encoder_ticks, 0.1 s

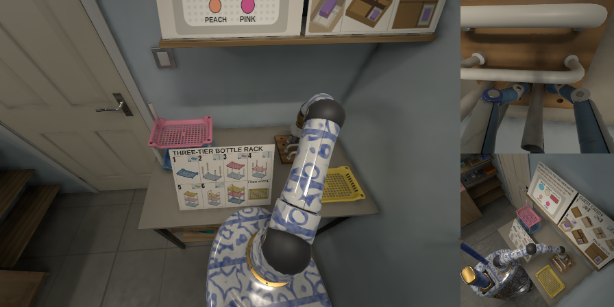R joints 31 57 1 73 -2 39 -85, 595 -316 58, 17 -10 -98, 57 82 2, 32, tips 0 -23 147, 21 12 147, -21 12 146. Torso joints 571. Base. Camera 14 139 787, 59 -9 -80, -15 -99 0
2405,2694,2064,2882,2029,2491,1085,32,0,-23,147,21,12,147,-21,12,146,571,0,0,2048

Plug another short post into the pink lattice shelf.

2405,2704,2064,2882,2028,2479,1085,23,0,-18,147,17,9,147,-17,10,146,571,0,0,2048
